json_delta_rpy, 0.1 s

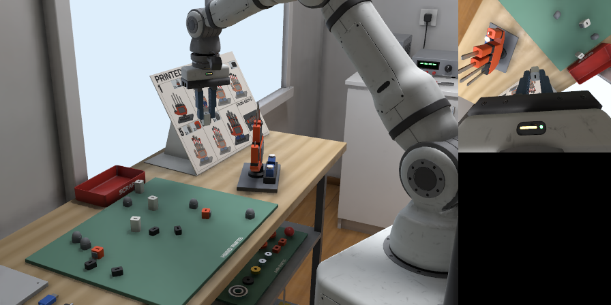R 689 23 200, 0 0 -100, 26 96 0, 20. Base. Camera -359 812 600, 72 -59 -36, -64 -77 0

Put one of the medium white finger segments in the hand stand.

{"arm": {"position": {"x": -6.0, "y": -17.3, "z": 12.7}, "rotation": {"roll": 0.2, "pitch": -0.3, "yaw": -5.2}, "grip": 0.00}}
